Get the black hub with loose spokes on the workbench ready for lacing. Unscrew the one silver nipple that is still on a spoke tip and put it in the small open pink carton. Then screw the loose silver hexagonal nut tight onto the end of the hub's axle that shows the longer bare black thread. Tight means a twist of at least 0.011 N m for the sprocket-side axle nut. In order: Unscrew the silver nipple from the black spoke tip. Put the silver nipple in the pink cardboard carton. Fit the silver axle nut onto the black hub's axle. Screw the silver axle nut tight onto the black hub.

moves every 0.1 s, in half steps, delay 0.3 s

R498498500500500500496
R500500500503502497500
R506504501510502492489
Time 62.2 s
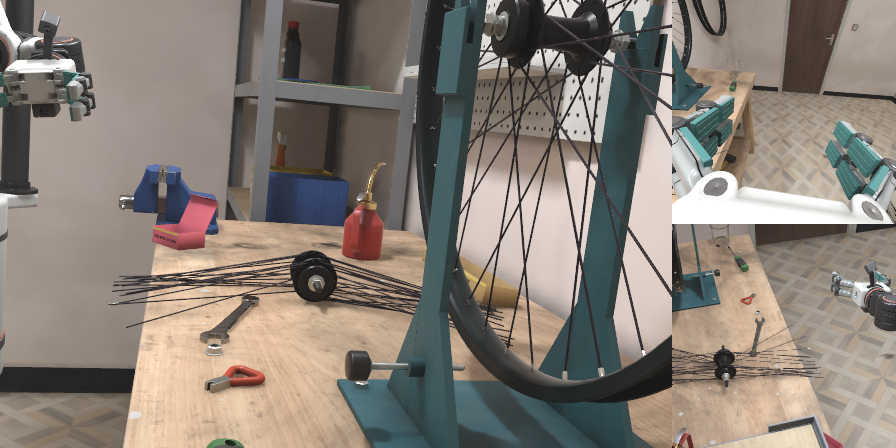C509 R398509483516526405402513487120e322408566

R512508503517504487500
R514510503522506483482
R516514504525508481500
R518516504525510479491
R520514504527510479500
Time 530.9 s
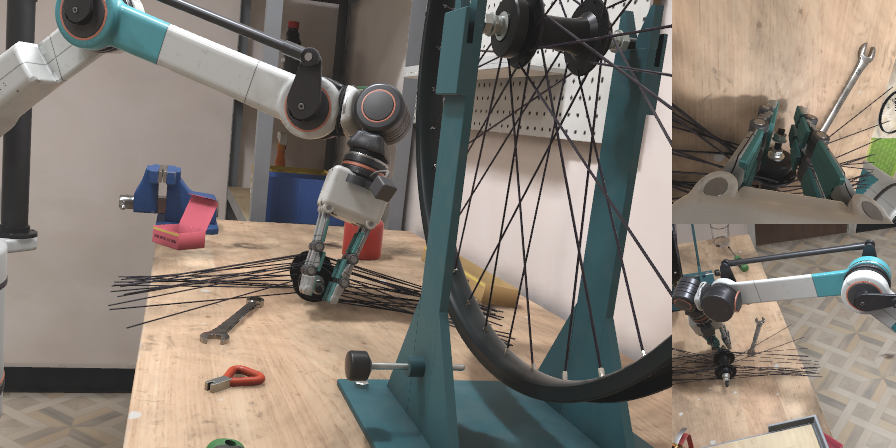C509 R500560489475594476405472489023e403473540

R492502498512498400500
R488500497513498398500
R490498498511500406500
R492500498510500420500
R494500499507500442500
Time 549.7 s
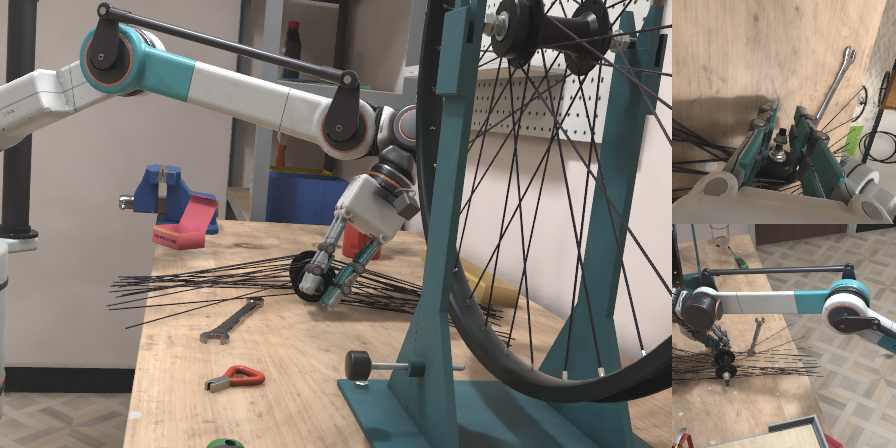C509 R500560489458587474412454490023e413489539

R490494498507500432500
R490496500509500424500
R492498498513500407500
R490500498513500396500
R488498497512500400500
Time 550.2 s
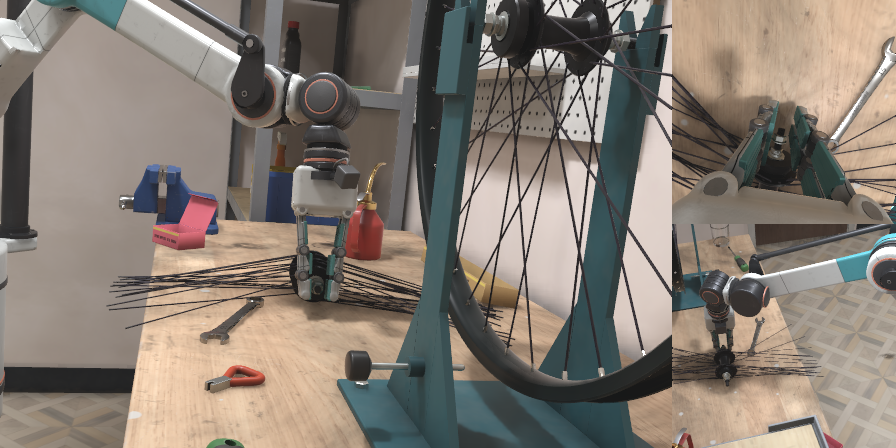C509 R499560489510597480401508488023e390458541

R492500498512500410500
R495500497510500430500
R495500497504500454477
R496500499501500476500
R496500499502500490500
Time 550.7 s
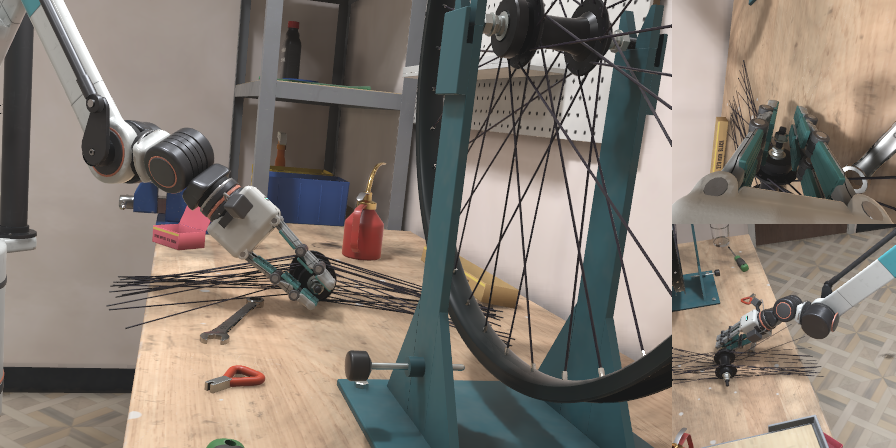C509 R497561489583555489444583494023e373447538

hold
hold
hold
R498496500500500502500
R500496500498500516500
R500494500496500534500
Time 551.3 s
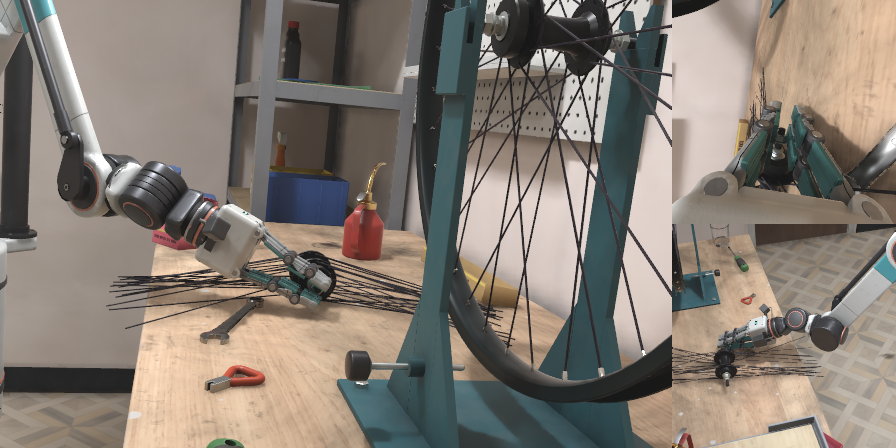C509 R497561489591541490459591496016e377451533

R502494502493500558500
R502492502491500578500
R503492503489500592500
R506492501488500600500
R508494502487502593500
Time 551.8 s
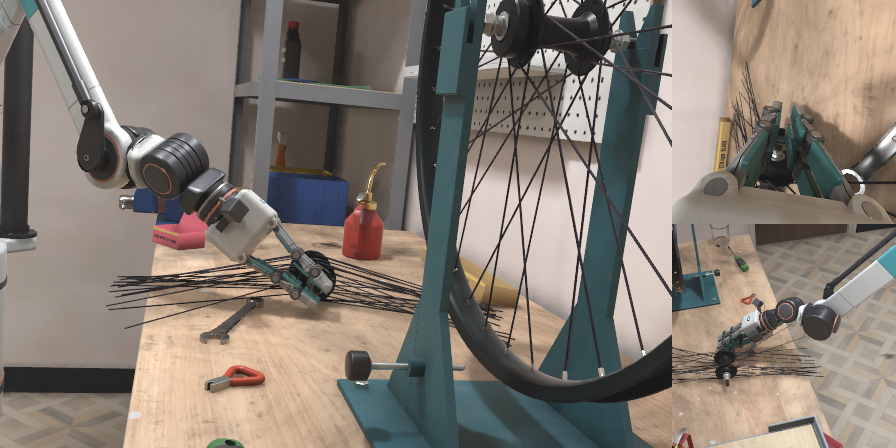C509 R497561489577563489436576492014e372447538

R506496501488502579500
R504496501490500572500
R504496501491500566500
R504498501493502558500
R502500502495502550500
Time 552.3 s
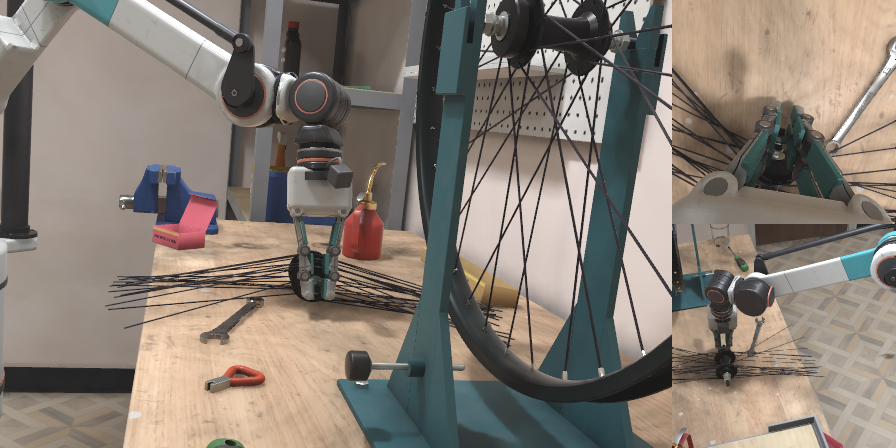C509 R499560489501598479401499488014e391459541

R502502502497500538500
R500500502498500526510
R498500502499500512509
hold
hold
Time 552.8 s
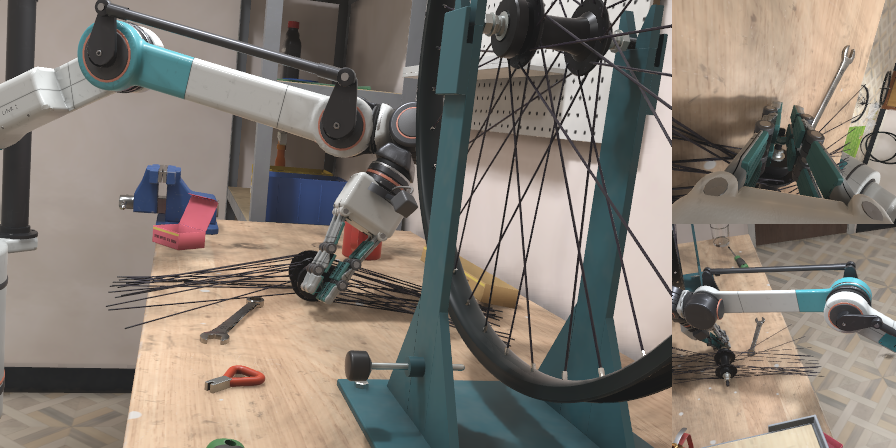C509 R500560489455585474413451490014e413490539

hold
hold
hold
hold
hold
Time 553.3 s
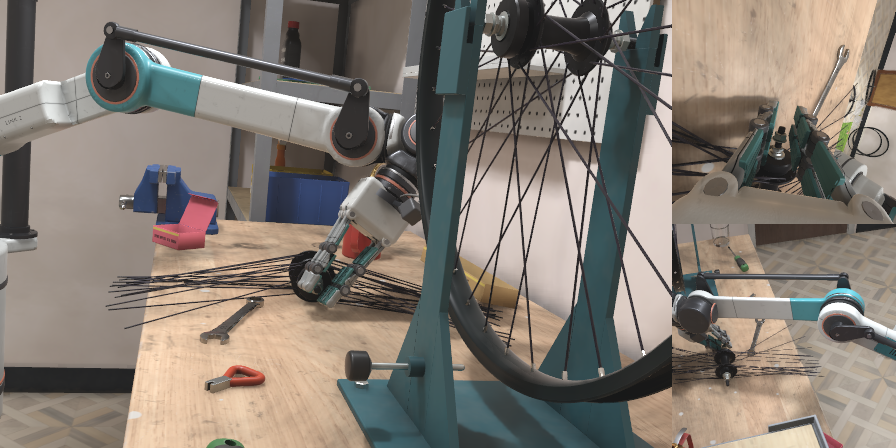C509 R500560489448581473418444490023e416496539

R496496499502500480500
R494494499504500462500
R490490498504500456500
R494492499505500450500
R494496499507500440500
R490496498509500434500
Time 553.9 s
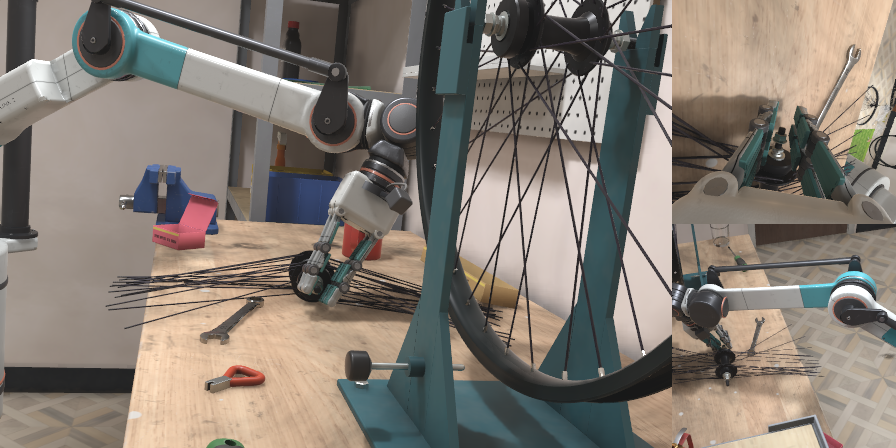C509 R500560489464590475409460489023e410483540

R490494498510500428500
R492498500512500410500
R490500500513500396500
R488498497512500400500
R492500498511500408500
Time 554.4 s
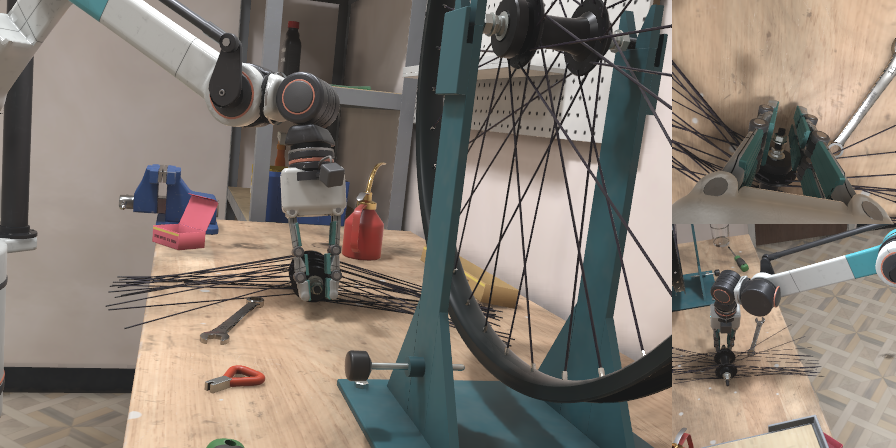C509 R499560489523596482403521489023e385454541

R495500497509500426500
R495500497506500448477
R496500499505500470500
hold
R498498500500500498500
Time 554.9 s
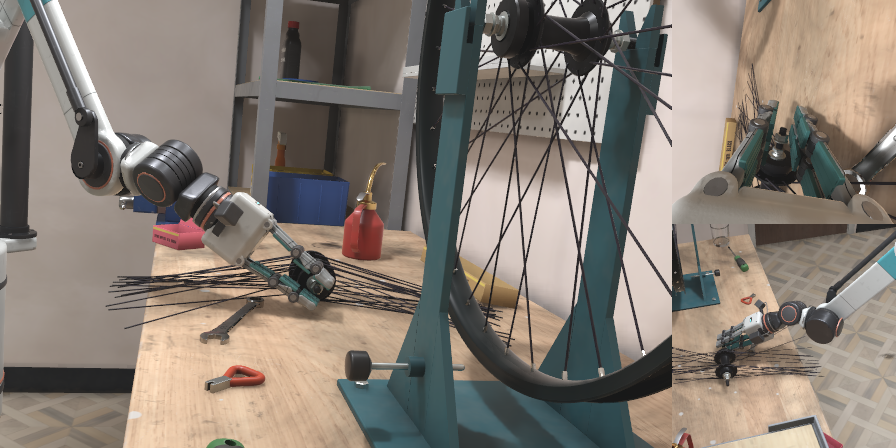C509 R497561489584553489446584494023e374448536

hold
R498496502497498512500
R498494500497498530500
R500492502494500554500
R502492502491500574500
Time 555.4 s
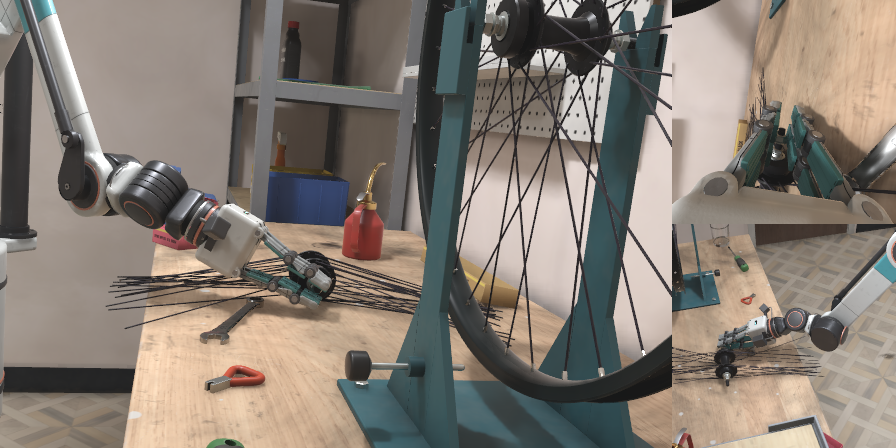C509 R497561488590542489457590495016e377451533

R505492503488500590500
R506492501488502600500
R506492501487502595500
R506494501490502582500
R506496501491502574500
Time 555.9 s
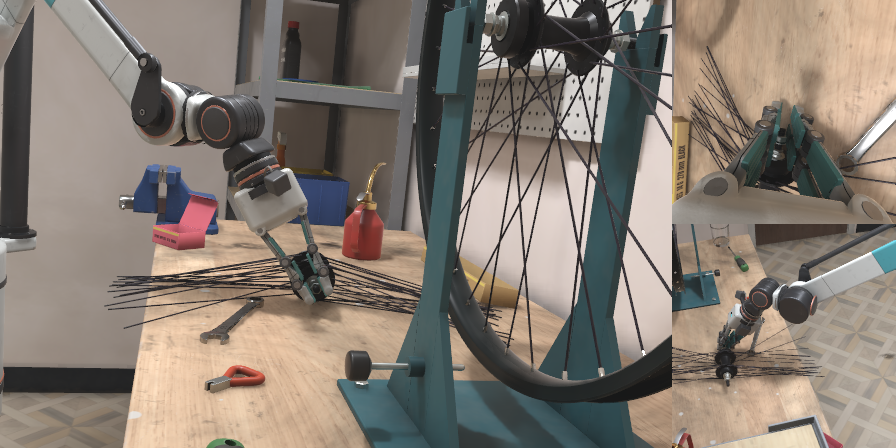C509 R498560489545588485411543488014e374447541

R504496501491502568500
R504498501493502560500
R502500500494500552500
R500500500495500542500
R500500502496502528510
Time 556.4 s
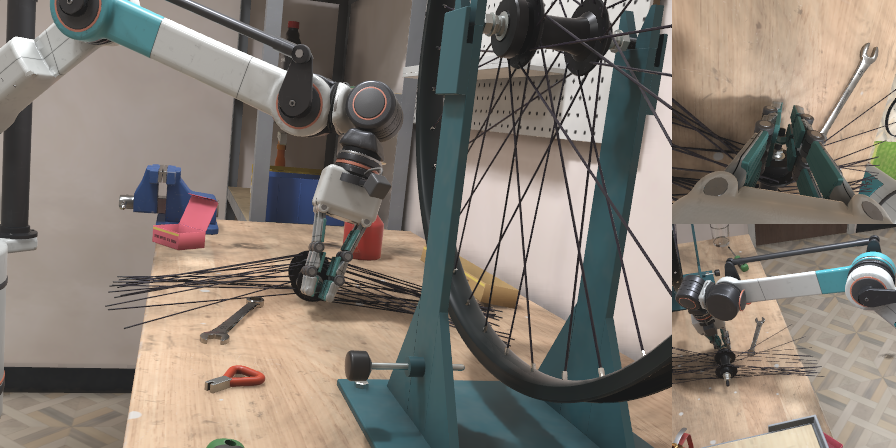C509 R499560489479595476404475489014e401470540

R498500502499500514509
R498498502
hold
R498498500501500496500
R496498499503500478500
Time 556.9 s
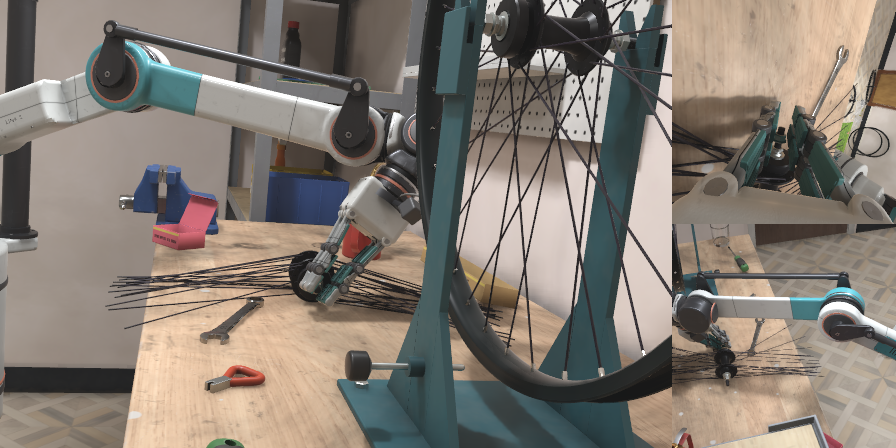C509 R500560489448581473418444490023e416495539

R494496499504500462500
R490492498506500456500
R494494499505500450500
R494496499507500440500
R492494500509500432500
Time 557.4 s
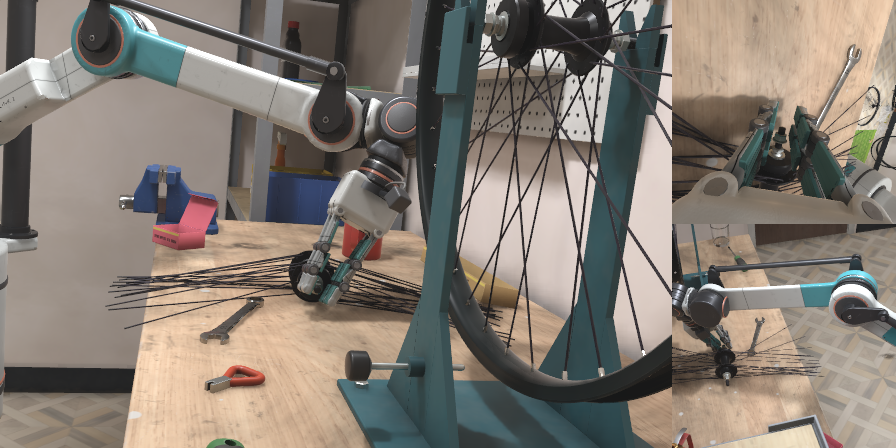C509 R500560489461588474410457489023e409482540

R490494498511500425500
R490498498512500410500
R490500498513500398500
R490500500512500400500
R490500498511500408500
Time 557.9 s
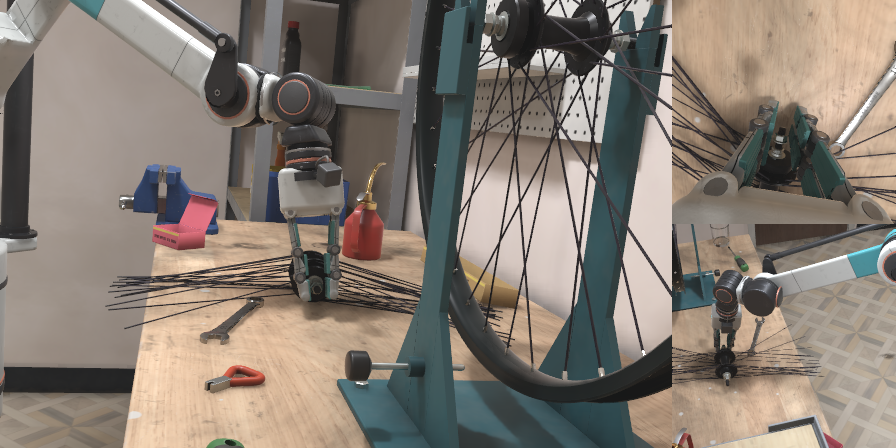C509 R499560489525595482403523489023e384454541

R493500496508500428500
R495500497505500450477
R498500500504500472500
R498498500502500490500
hold
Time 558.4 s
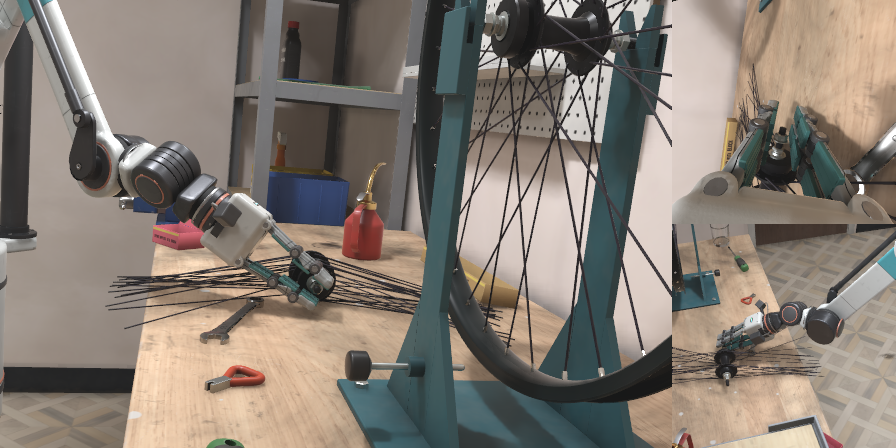C509 R497561489587548489451587494023e374448536

hold
R498496502499500514500
R498494500497500532500
R502492502494498556500
R503492503491500576500
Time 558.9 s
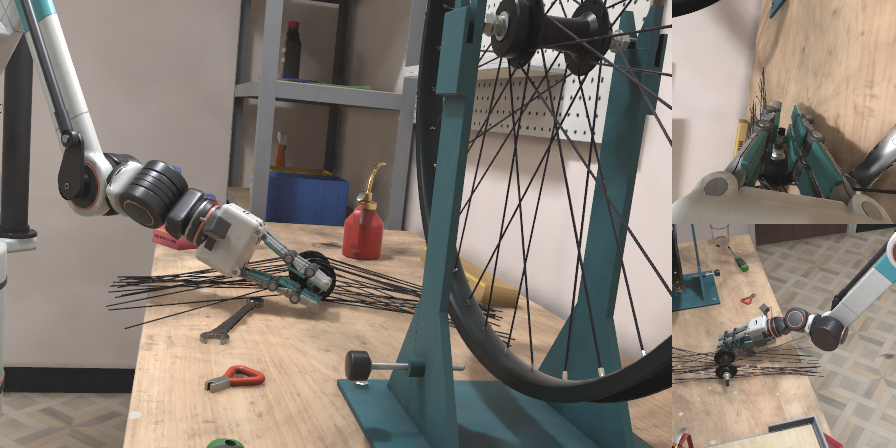C509 R497561489591541489458591495016e377451533

R504492501488502591500
R506492501488500600500
R506492501489502594500
R506494501490502582500
R504494501490502574500
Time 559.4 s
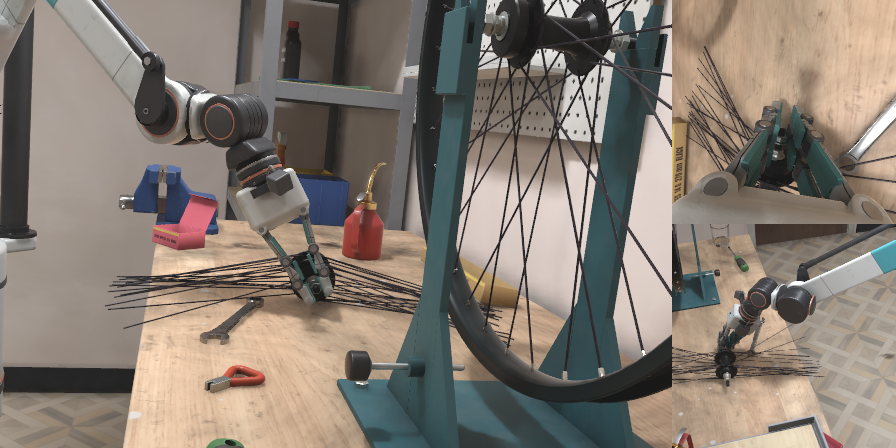C509 R498560489543589484410542489014e374447541

R504496501491500566500
R504498501493500560500
R502500500494502552500
R500500500495502540500
R500500502498500528510
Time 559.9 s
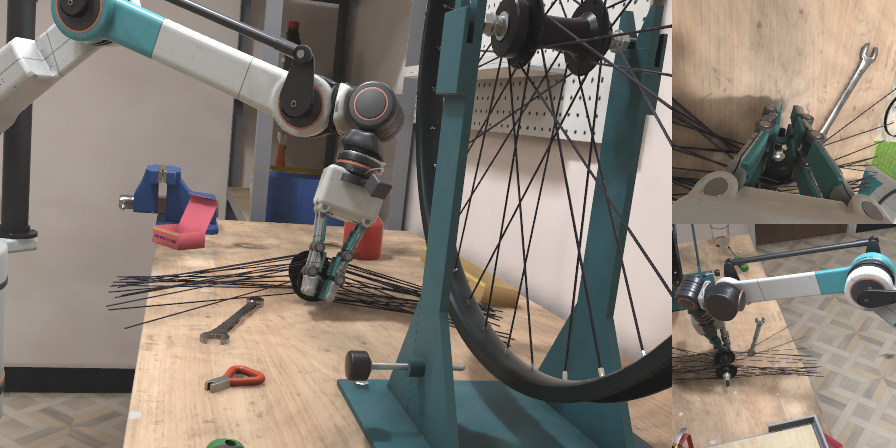C509 R500560489478595476404475488014e401470540

R498500502499500514509
hold
hold
hold
hold
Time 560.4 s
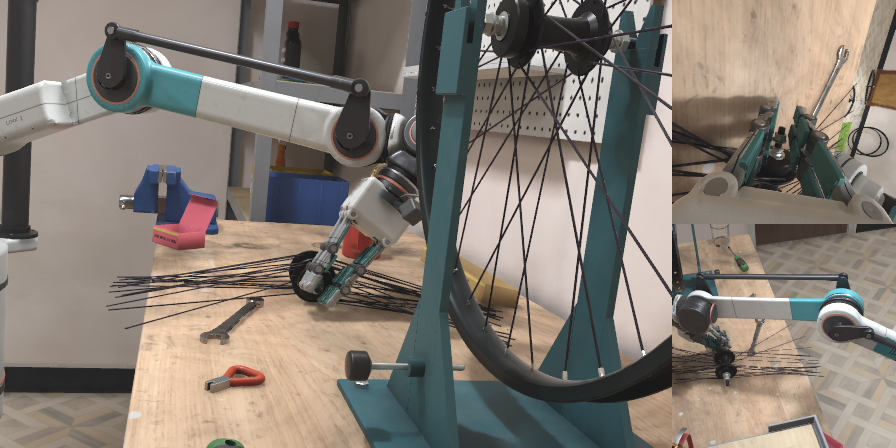C509 R500560489448581473418444491023e416496539

hold
R496496499502500480500
R494494499504500462500
R490490500506500454500
R494494501507500450500
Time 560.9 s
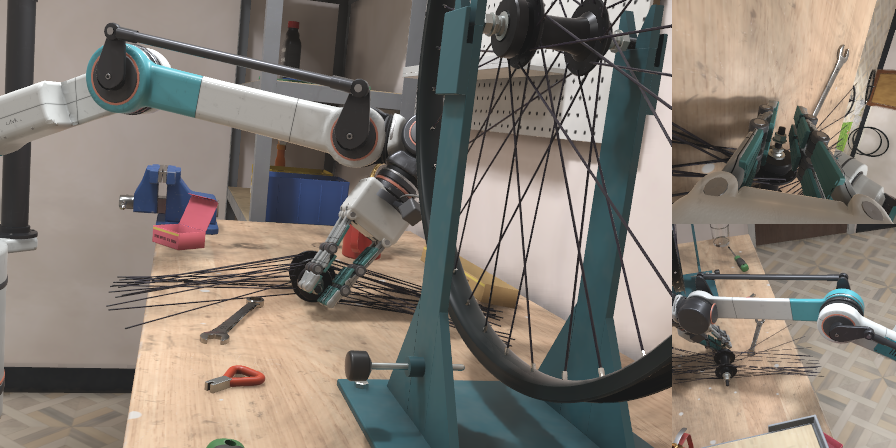C509 R500560489448581473418444491023e416496539

R494496499507500442500
R492496498509500434500
R490494498510498426500
R490496498512498410500
R490498500513500396500
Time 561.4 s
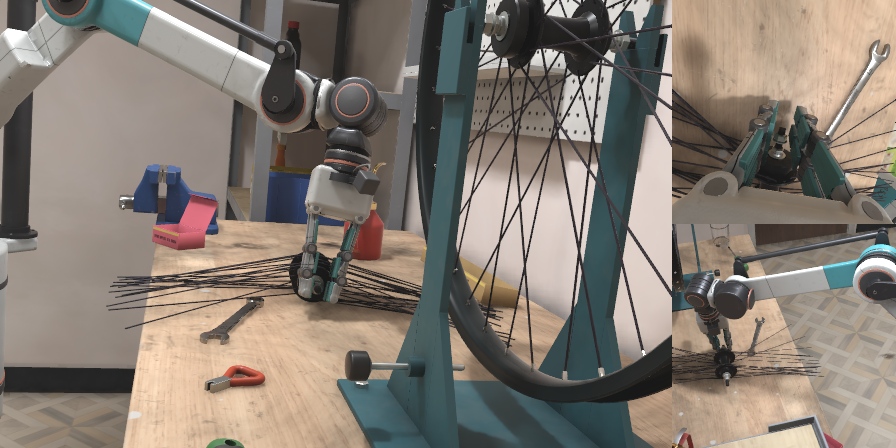C509 R499560489494597478401491489023e397465541

R490498500513500398500
R492500498511500408500
R493502496509500426500
R495500497508500448477
R497500497505500470500
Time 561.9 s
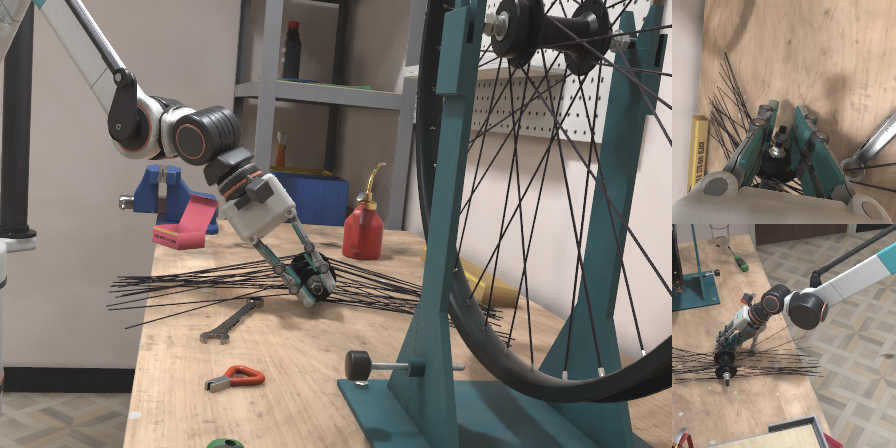C509 R497560489566574487425565491023e372446540

hold
hold
hold
R498496502499500512500
R498494500497500530500
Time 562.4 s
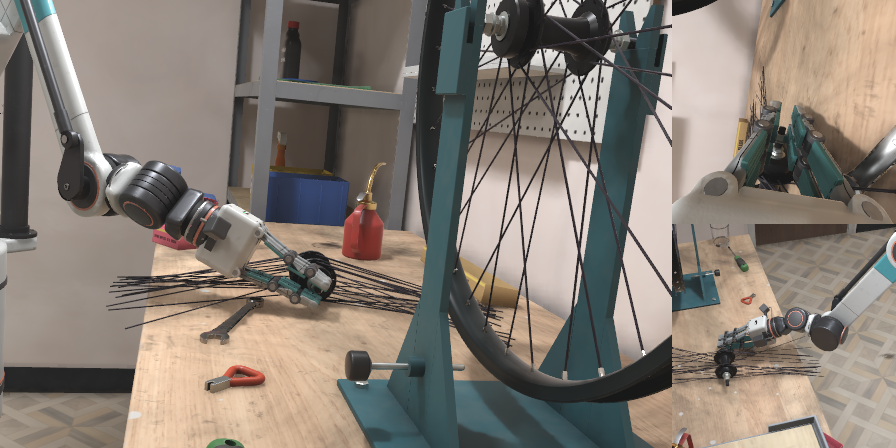C509 R497561489591541490458591495016e377451533

R502492502494500552500
R502492502491500574500
R503492503488500590500
R506492501486500599500
R506492501487502595500
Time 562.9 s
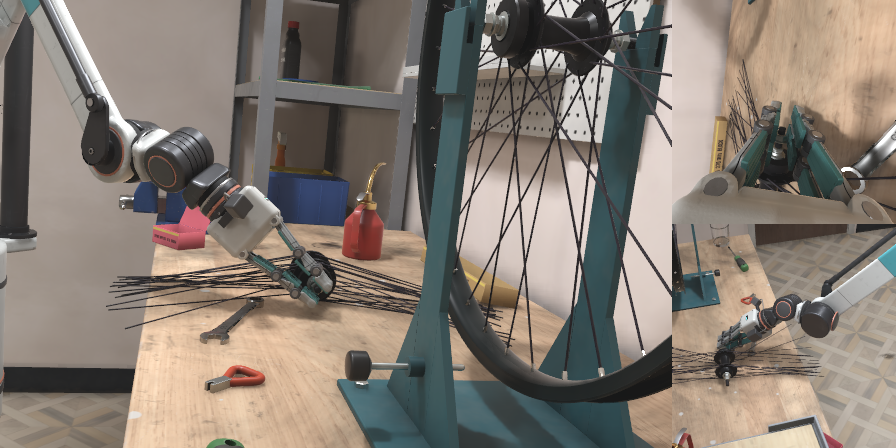C509 R497561489574567489433573492016e373447538

R506494501489502584500
R504496501490502574500
R504496501491502566500
R504498501493500560500
R502500500494500554500
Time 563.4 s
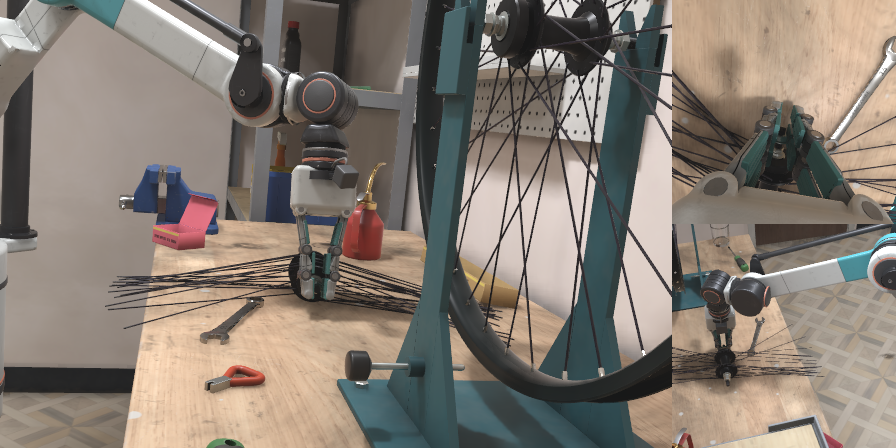C509 R499560489504598480401502488014e389458541

R500500500495500542500
R500500502498500528510
R498498502499502514509
hold
hold
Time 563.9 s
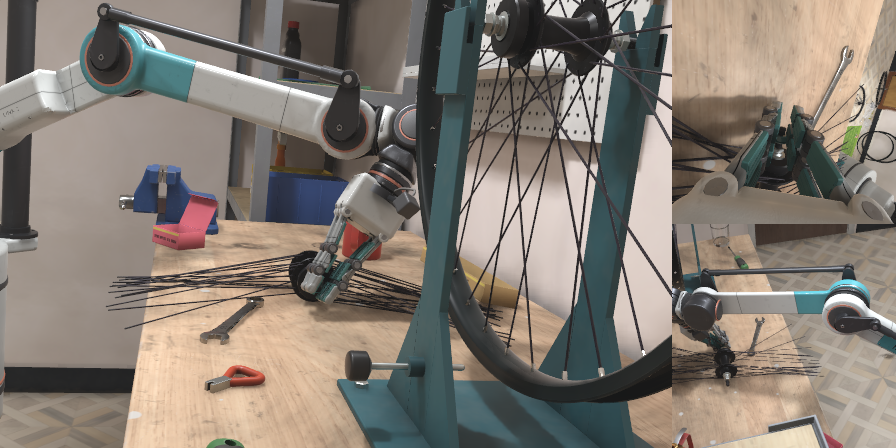C509 R500560489452583473416447490014e413489540

R498498500501500494500
R497498497503498478500
R494496499504500462500
R492494500506500454500
R494494499506500448500
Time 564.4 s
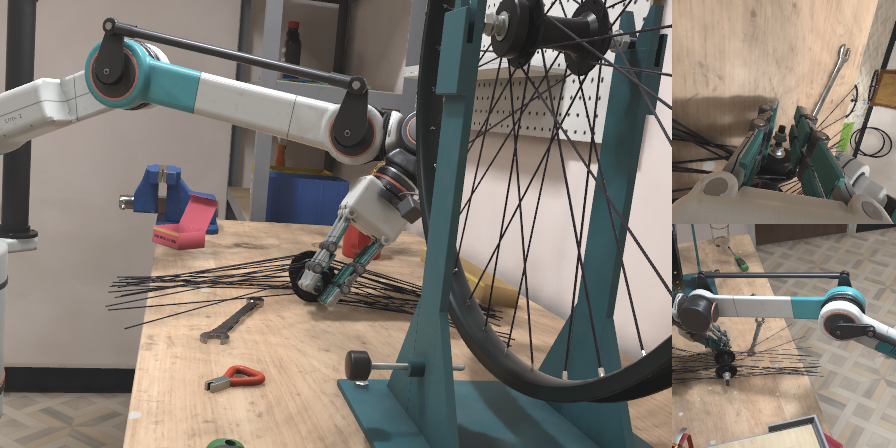C509 R501560489451583473416447490023e415494539

R494494499508500438500
R490494500509500432500
R490496500511500425500
R492500498512500409500
R490500498513500396500
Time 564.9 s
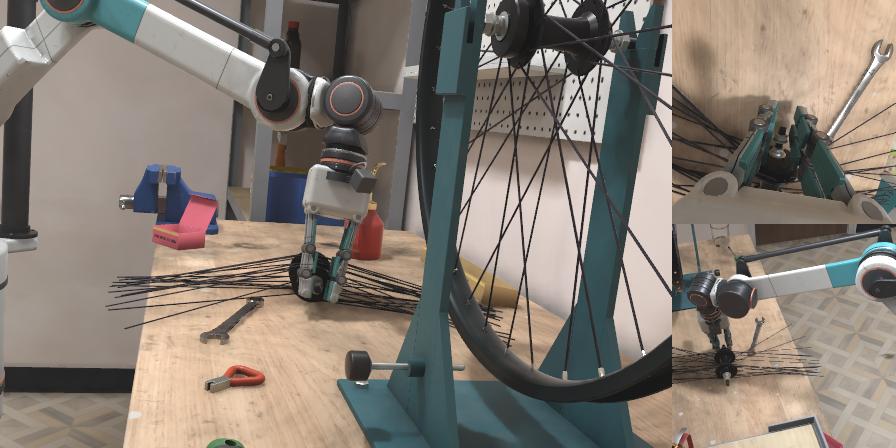C509 R499560489497598479401494488023e395464541

R488498497512500400500
R490498498510500410500
R495500497508500430500
R495500497507500452477
R496500499504500474500
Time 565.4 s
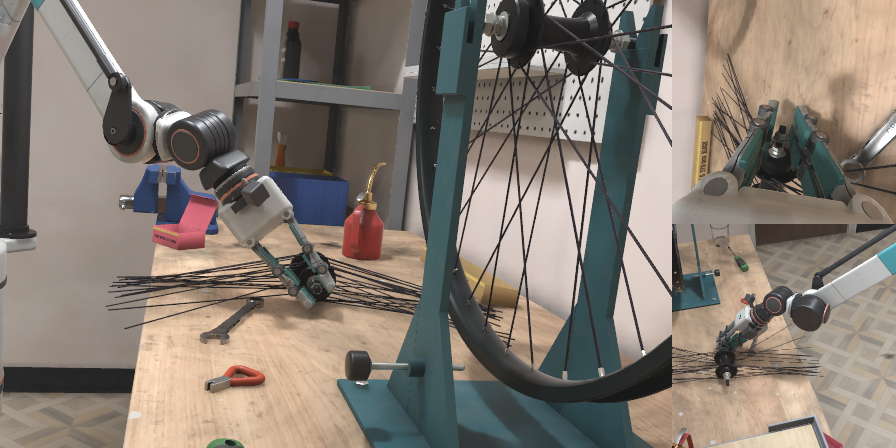C509 R497561489574566488433573492023e372446540

hold
hold
hold
hold
hold
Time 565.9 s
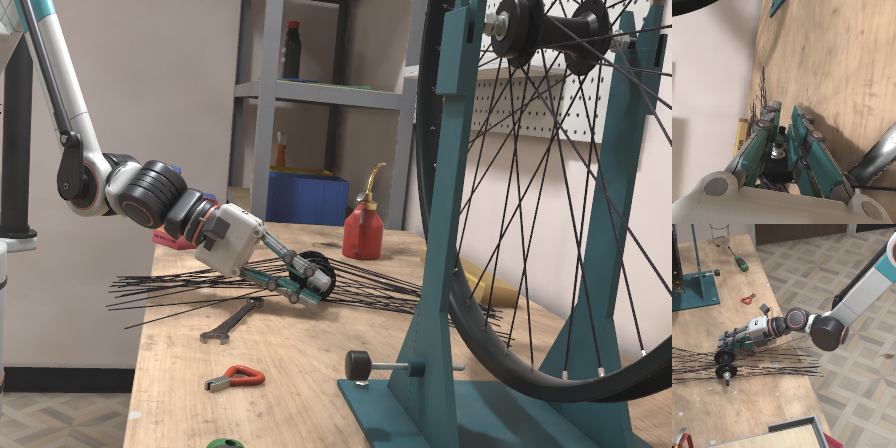C509 R496561489591541490458591495016e377451533

R500496500498500516500
R500494500496500536500
R502492502493500558500
R503492503491500576500
R504492501488500591500
R506492501488500600500
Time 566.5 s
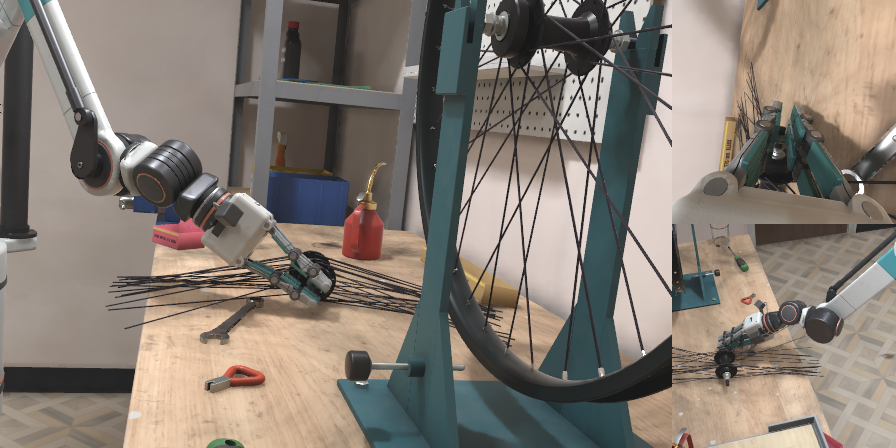C509 R497561489584553490446584494014e374448536

R506494501487502593500
R506496501488502581500
R504496501490502572500
R504498501492502564500
R502498500493502558500
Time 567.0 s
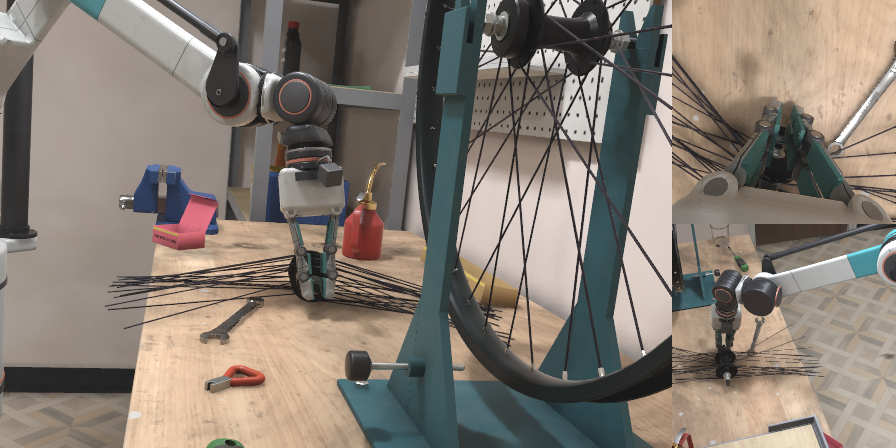C509 R498560489516597482402514487014e385454541

R502498500492500552500
R500498500495500540500
R498500502498502526510
R496498501499502512509
hold
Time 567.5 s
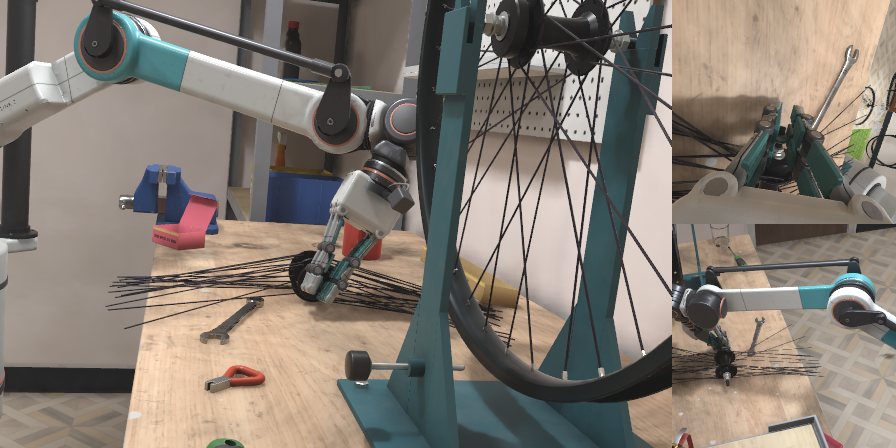C509 R500560489455585473413451489014e410484540

hold
hold
hold
R498498498
hold
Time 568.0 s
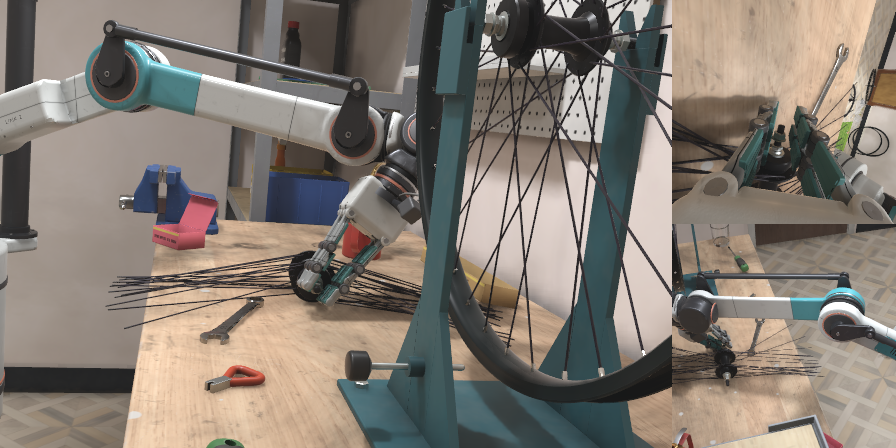C509 R500560490448581473418444490023e416495539

hold
hold
R496496501502498480500
R494496501504498462500
R488492499504500456500
R492494498505500450500
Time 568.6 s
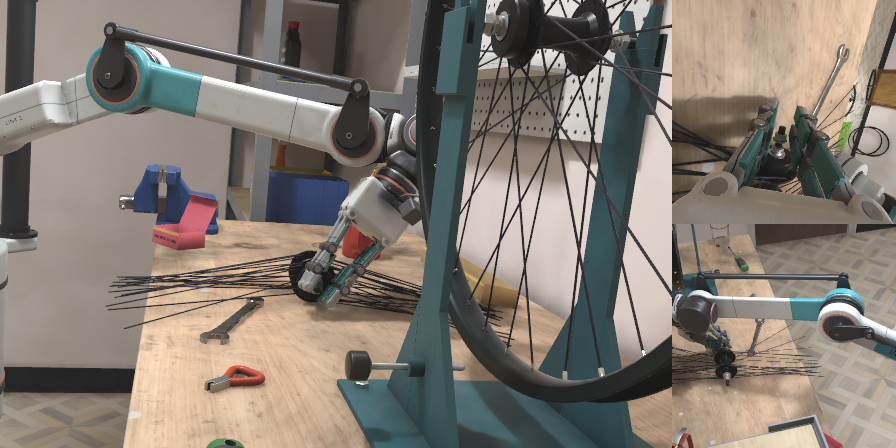C509 R500560489448581473418444490023e416496539

R494496501509500441500
R492494500509500434500
R490494498510498428500
R492498498512498410500
R490500498513500396500
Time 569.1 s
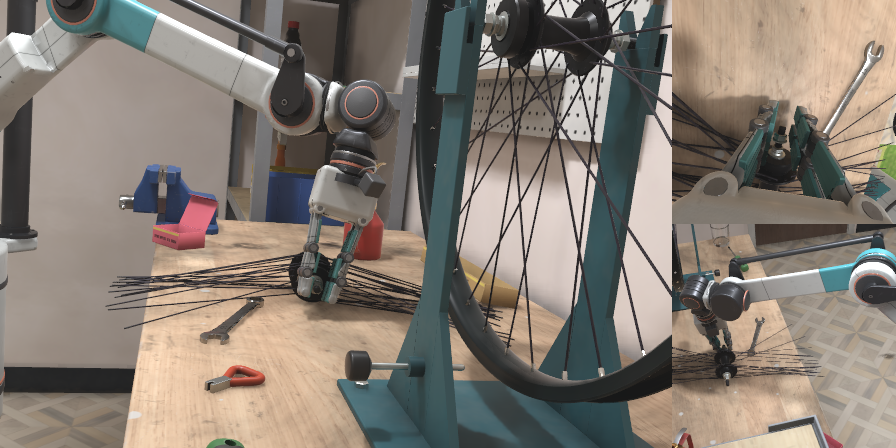C509 R499560489483596476403479488023e396464541

R488498497514500401500
R492498498512500410500
R495500497508500428500
R495502497506500448500
R496500499505500468477
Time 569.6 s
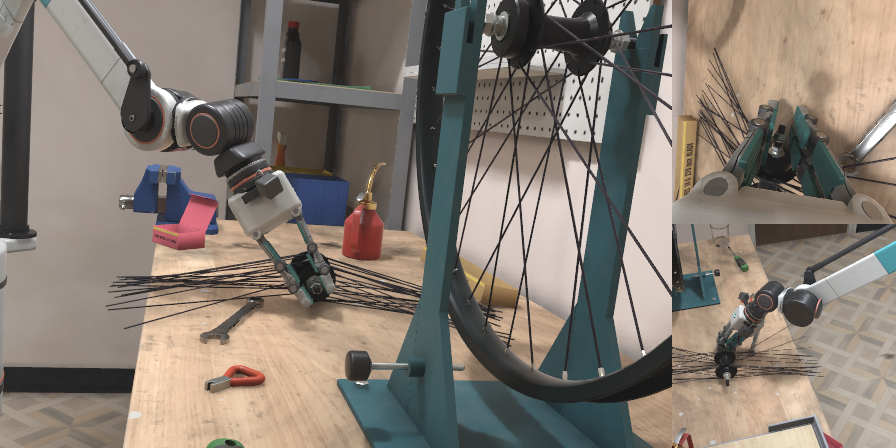C509 R497561489565575488424565490023e372446540

hold
hold
hold
hold
hold
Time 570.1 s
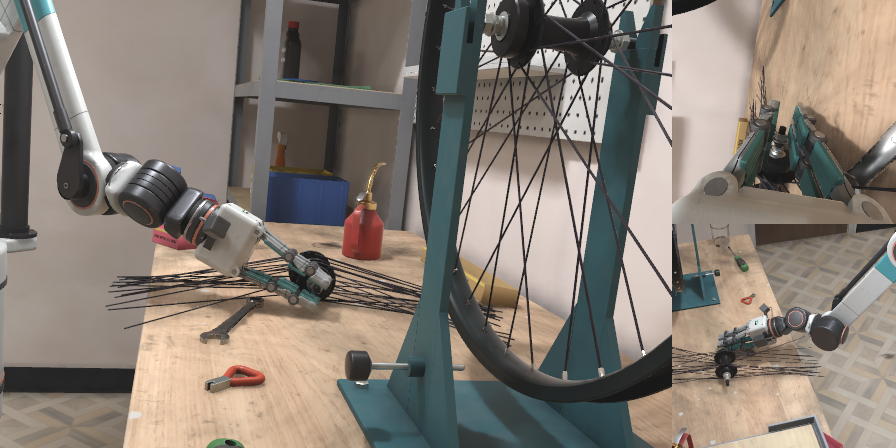C509 R496561489591541490458591495016e376451533

R498496502498500510500
R500494500496500528500
R502494502495498550500
R502492502492500572500
R503492503488500588500
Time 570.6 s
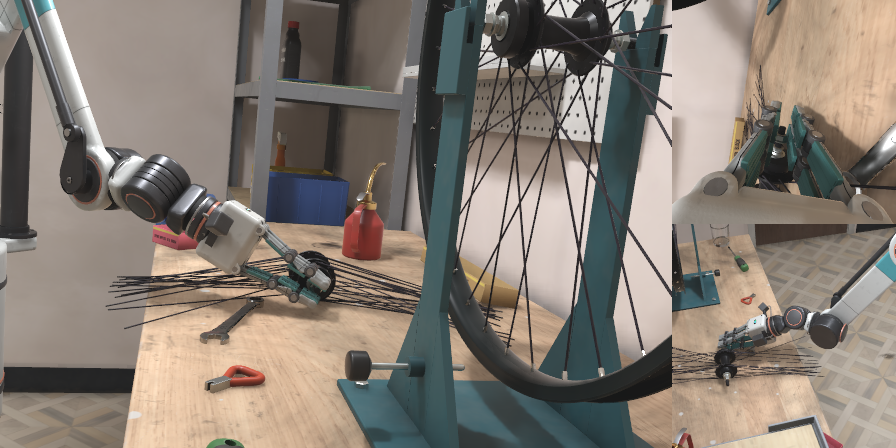C509 R496561489588547490452588494016e376450534

R506494501486500599500
R506494501486502597500
R506494501487502585500
R504496501489502575500
R502496500491502568500
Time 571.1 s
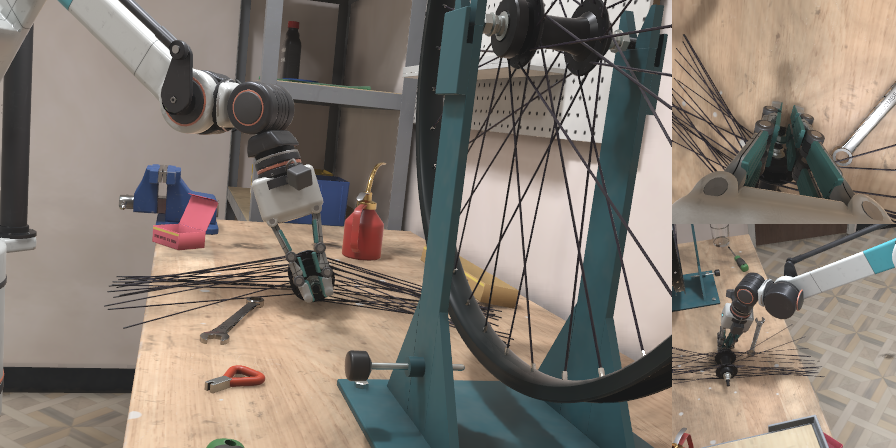C509 R498560489529594483405527487014e377449541

R502498500491502559500
R502498500492500554500
R500498500494500544500
R500498500495502530510
R498498500498502516509
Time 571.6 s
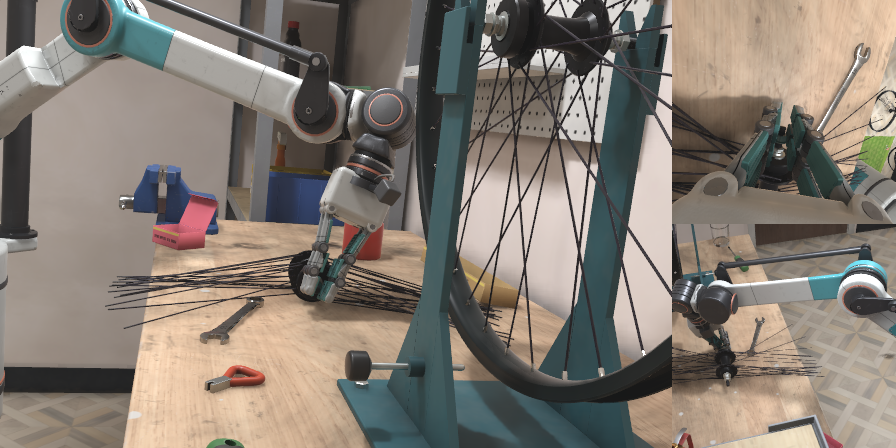C509 R500560490465590474408461488014e405475540

hold
hold
R496496499499500496500
R496496499502500480500
R494496499504500462500
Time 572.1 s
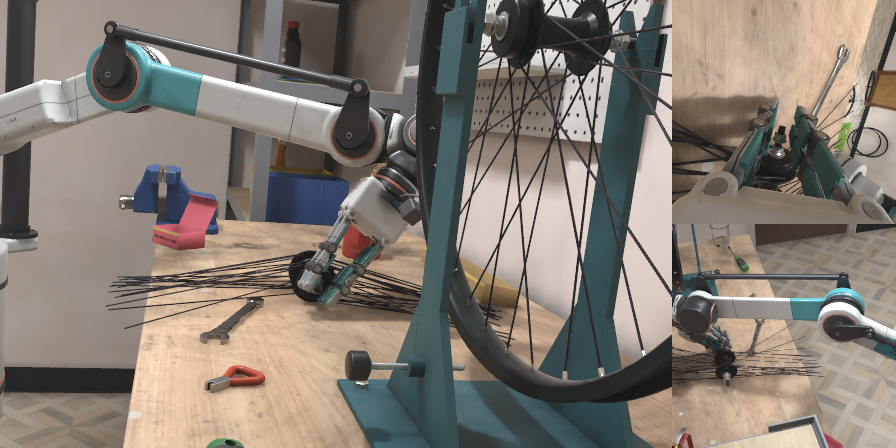C509 R500560490448581473418444490024e416495540

R492494498506500454500
R492494498507500450500
R494496499507500440500
R492494500509500432500
R490494500511500425500
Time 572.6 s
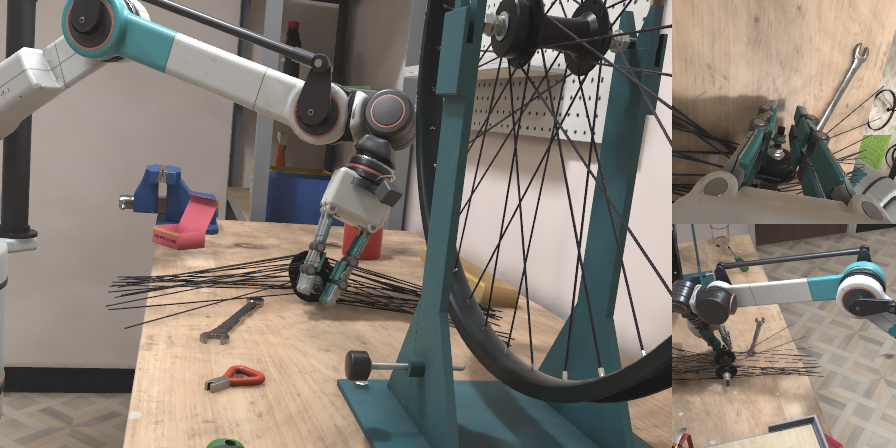C509 R499560489473593476406469488023e406476540

R490498498512498409500
R490500498513498398500
R488498497512500402500
R492500498512500410500
R495500497510500428500
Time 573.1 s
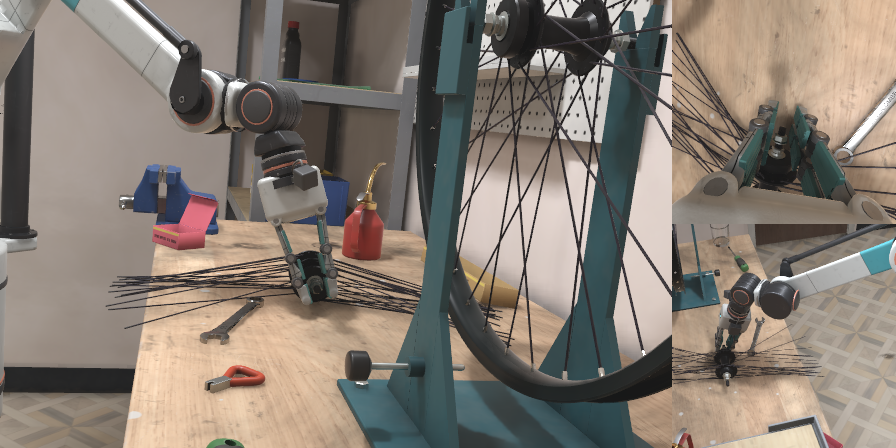C509 R498561489544589485410542488023e378449542

R495500497507500450477
R496500499504500472500
R496498499501500488500
hold
hold
